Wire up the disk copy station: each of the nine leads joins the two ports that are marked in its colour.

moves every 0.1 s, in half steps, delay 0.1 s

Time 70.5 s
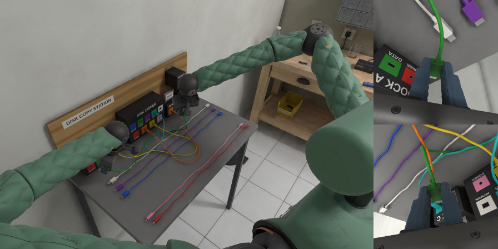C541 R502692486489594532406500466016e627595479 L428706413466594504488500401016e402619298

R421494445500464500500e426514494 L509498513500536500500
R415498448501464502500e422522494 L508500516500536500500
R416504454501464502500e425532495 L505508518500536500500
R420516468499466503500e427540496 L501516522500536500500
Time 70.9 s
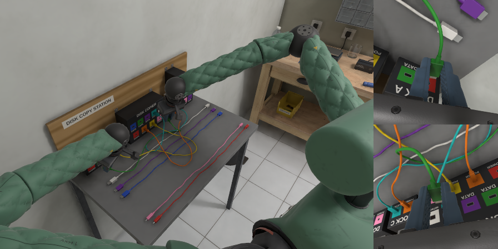C541 R484691474480594528419500442016e613596477 L430707416468594513462500408016e402618296

R424528484498468501500 L494520526500534500500
R440530498500474500500 L491520525500526500500
R464528505501484502500 L491518521502518499500
R487512505 L497508511502510499500
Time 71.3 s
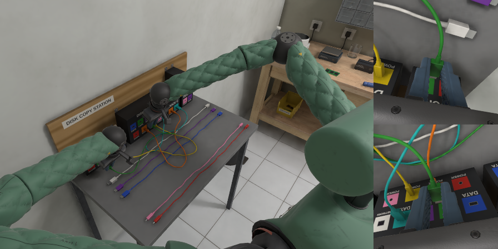C541 R468696469475594522435500424016e601604476 L428711422472594520441500419016e402620298

R498500501501498502500
hold
hold
hold
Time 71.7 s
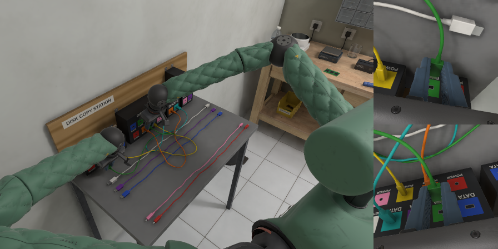C541 R465698470473594521437500422016e599605476 L427713423474594522437501422016e401621297

hold
R504498500 L503498501
R504496500
R503496501
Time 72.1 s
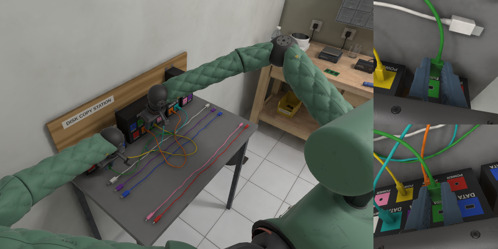C541 R465698470473594521437500422016e599606476 L427713423474594522437501422016e401621298

hold
hold
R493496508 L490498507499500503500
R483496516 L481498515
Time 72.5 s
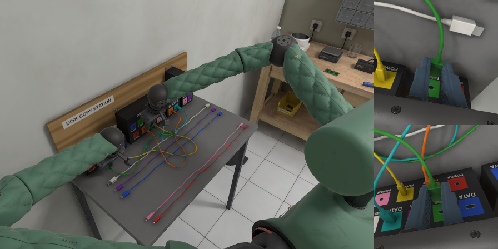C541 R465698471473594522437500422016e599606476 L427713423474594522437501422016e401621298

R480498518 L480496518501500502500
R481498515 L482496517
R485496510501500502500 L486494512501500502500
R490494507 L490494507
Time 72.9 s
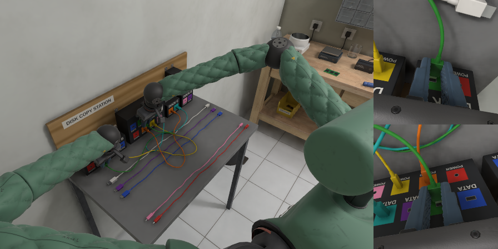C541 R460698475473594522437500422016e596608476 L422713427472594522437500422016e402622300

R493496508501500502500 L490496507501500502500
R490496510 L487496509502500504500
R486496512504500503500 L485496510
R485496515 L483496511
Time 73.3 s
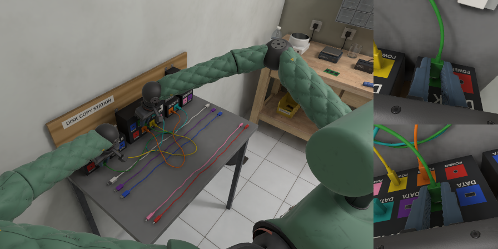C541 R459698476474594521437500422016e594609475 L421713428472594522437500422016e402622301

R490496510 L485496510
R490496510503500505500
hold
hold
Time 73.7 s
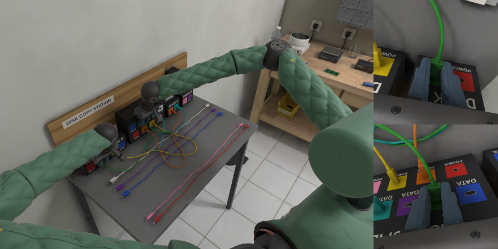C541 R458698476474594521437500422016e593610475 L420713429473594521437499423016e402622302

R499498503503500505500 L496496502e501494506
R506498499502500504500 L505498497
R508496498 L507496496502500504500
hold
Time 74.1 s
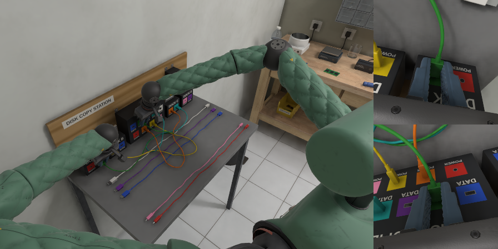C541 R458698476473594522437500422016e594609475 L420713429472593523437500422016e402621301

R505496497
hold
R505496497500500500510 L505496497500500500510
R505496497500500500508 L505496497500500500508
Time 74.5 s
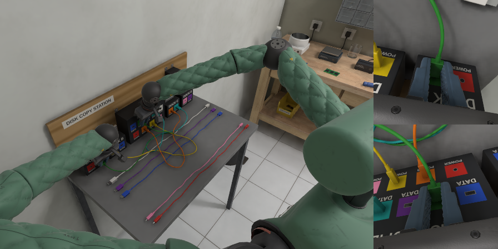C541 R458698476473594522437500422016e595609476 L420713429472593523437500422016e402621301

hold
hold
R504496498 L504494498
R511482494500502500500 L510482493500498500500
